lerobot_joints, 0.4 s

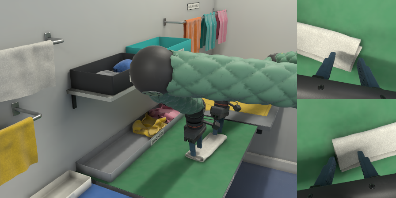R joints 65 54 -84 131 71 -77 82, 555 -148 41, 2 19 -98, 11 98 19, 48. L joints 103 36 -126 125 84 -49 80, 582 63 43, -2 -19 -98, 11 98 -19, 48. Torso joints 650. Base. Camera 206 1148 684, 46 -82 -34, -88 -48 -1
{"right_j1.pos": 64.9, "right_j2.pos": 54.4, "right_j3.pos": -83.9, "right_j4.pos": 130.6, "right_j5.pos": 70.5, "right_j6.pos": -77.5, "right_j7.pos": 81.8, "right_grip.pos": 44, "left_j1.pos": 103.3, "left_j2.pos": 35.7, "left_j3.pos": -126.4, "left_j4.pos": 124.6, "left_j5.pos": 83.8, "left_j6.pos": -49.5, "left_j7.pos": 80.4, "left_grip.pos": 43, "t1.pos": 649.9, "forward.pos": 0.0, "left.pos": 0.0, "turn_left.pos": 0.0}

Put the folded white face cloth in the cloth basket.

{"right_j1.pos": 63.9, "right_j2.pos": 54.2, "right_j3.pos": -86.0, "right_j4.pos": 129.6, "right_j5.pos": 68.2, "right_j6.pos": -75.4, "right_j7.pos": 81.7, "right_grip.pos": 44, "left_j1.pos": 99.0, "left_j2.pos": 36.3, "left_j3.pos": -124.9, "left_j4.pos": 123.6, "left_j5.pos": 80.1, "left_j6.pos": -50.5, "left_j7.pos": 81.1, "left_grip.pos": 43, "t1.pos": 652.1, "forward.pos": 0.0, "left.pos": 0.0, "turn_left.pos": 0.0}
